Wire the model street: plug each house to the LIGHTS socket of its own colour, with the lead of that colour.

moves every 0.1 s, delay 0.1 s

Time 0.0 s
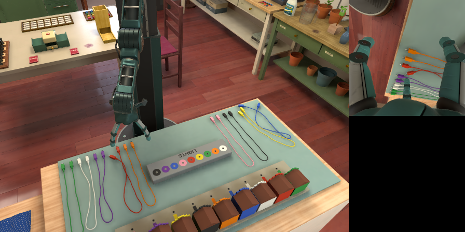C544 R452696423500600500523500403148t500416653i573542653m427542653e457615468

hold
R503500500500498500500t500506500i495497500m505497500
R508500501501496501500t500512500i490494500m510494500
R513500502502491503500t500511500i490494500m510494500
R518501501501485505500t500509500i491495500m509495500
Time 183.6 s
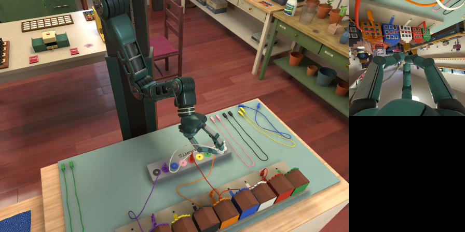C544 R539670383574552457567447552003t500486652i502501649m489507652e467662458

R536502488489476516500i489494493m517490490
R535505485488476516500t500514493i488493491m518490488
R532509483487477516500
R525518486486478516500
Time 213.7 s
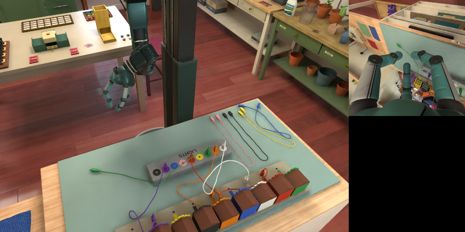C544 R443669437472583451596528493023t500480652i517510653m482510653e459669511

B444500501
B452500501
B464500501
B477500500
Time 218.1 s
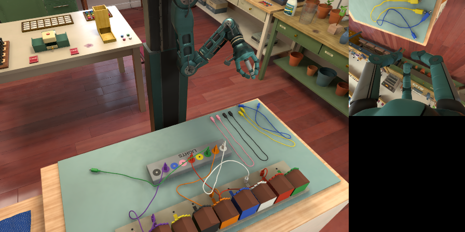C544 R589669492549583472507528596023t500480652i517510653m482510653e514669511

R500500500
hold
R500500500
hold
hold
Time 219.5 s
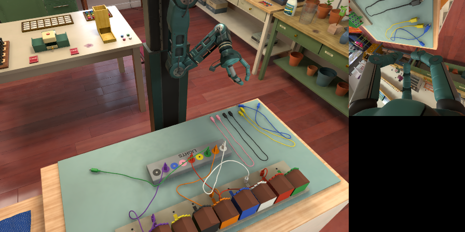C544 R575672482554573458545517587023t500480652i517510653m482510653e499669507

R480508459508527486500
R480508459507528487500
R479507461504528487500
R477507464500528487500
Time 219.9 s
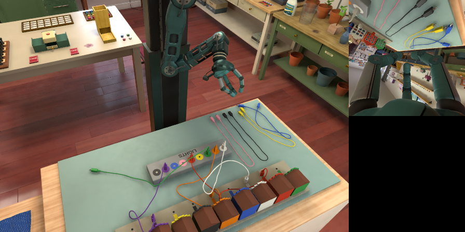C544 R566675465550567445576495564023t500480652i517510653m482510653e493668510

R475507468497528487500
R473507470496528487500
R472506473495528486500
R472506476494528486500
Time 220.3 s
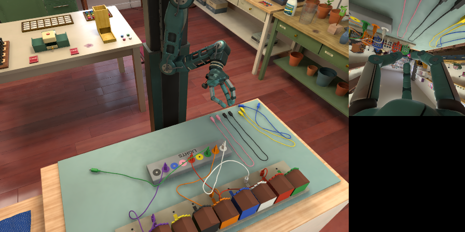C544 R555678450537557427593478530023t500480652i517510653m482510653e493668514

R471505478493527486500
R470505480493527485500
R469505482493527484500
R469505483493526484500
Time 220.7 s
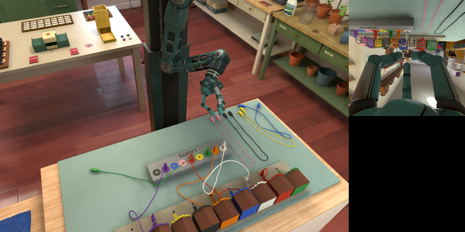C544 R542680440515544411591459495023t500480652i517510653m482510653e493668516

R468504484493526485500
R467504485492526485500
R466504485491526485500
R465505485489525485500
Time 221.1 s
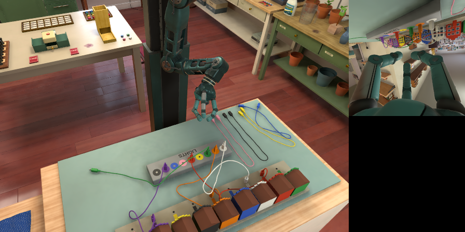C544 R528682432489534407572438469023t500480652i517510653m482510653e495668518

R464505485488525485500
R463505486486524485500
R463506486484523485500
R463507485483521486500
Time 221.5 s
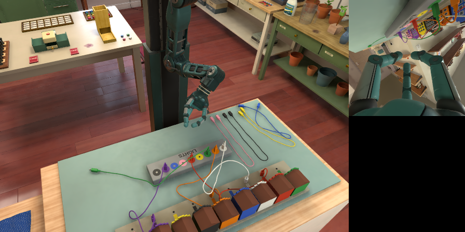C544 R512684426461523411542419461023t500480652i517510653m482510653e499669519

R463506485481519486500
R462506485479518485500
R463506486479517484500
R463506485479515483500
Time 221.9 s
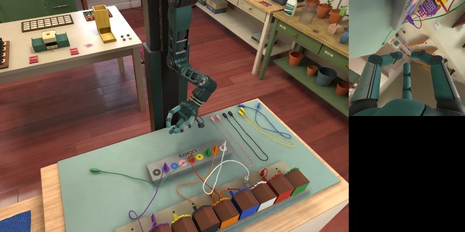C544 R496686420440511421513404477023t500480652i517510653m482510653e502669520

R464506484479514482500
R464506484480514481500
R464505484481513479500
R464504483482513478500
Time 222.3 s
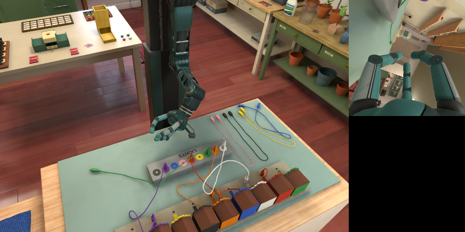C544 R479689413426507433485401507023t500480652i517510653m482510653e505669517

R464504483484514478500
R464504482486516478500
R466504480488518478500
R467504479490519478500
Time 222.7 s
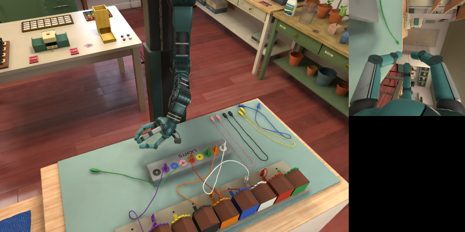C544 R464691406417518448460416535023t500480652i517510653m482510653e507669509

R469504478492521480500
R470503478493523481500
R471503478493525483500
R471504478493526483500
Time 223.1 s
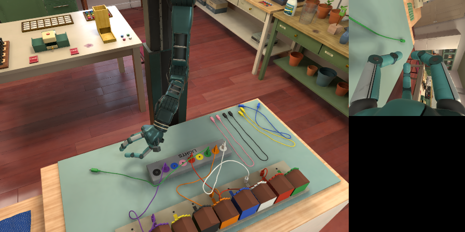C544 R450693398412538471452435559023t500480652i517510653m482510653e504667490

R471504478493526484500
R472505479493525485500
R474506482492523486500
R477508486492520488500
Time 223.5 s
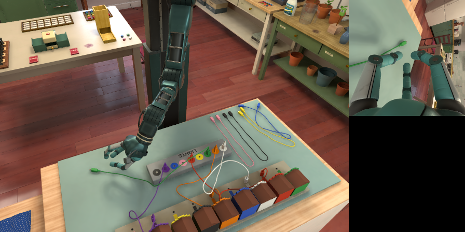C544 R438696389418557499466452581023t500480652i517510653m482510653e496658468

R481511492494515492500
R486513497497509495500
R492511500498504497500
R496507500
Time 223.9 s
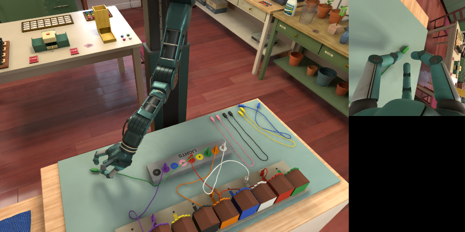C544 R430701385427567512481462591023t500480652i517510653m482510653e489649457

hold
R500501500
hold
hold
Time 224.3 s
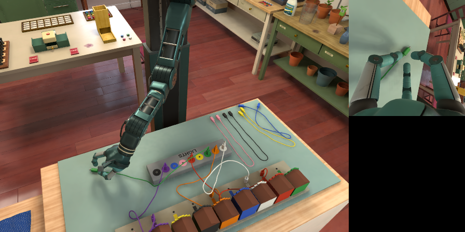C544 R429702385428569512481464591023t500480652i517510653m482510653e489648456

R495501502501498503500
R489502503501497507500
R486506503501497509500
R487509502502497509500
